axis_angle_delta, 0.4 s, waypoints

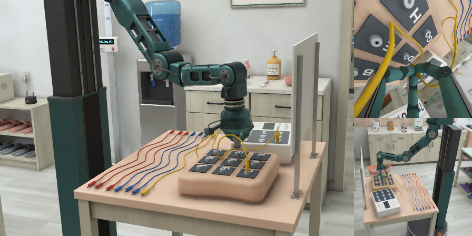R 526 -88 122, -13 62 -77, -23 74 63, 3, tips 0 -6 147, 10 6 150, -11 6 150. Base. Camera 912 -1449 552, -39 89 -24, 92 39 -4

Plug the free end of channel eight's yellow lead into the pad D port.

position: -0.1 -0.1 -0.7; rotation: 0.44 0.76 -0.48 1.1; gripper: 0.0; thumb: 0.0 0.1 0.0; index: -1.0 -0.6 -0.6; middle: 1.1 -0.6 -0.6
base: 0.0 0.0 0.0
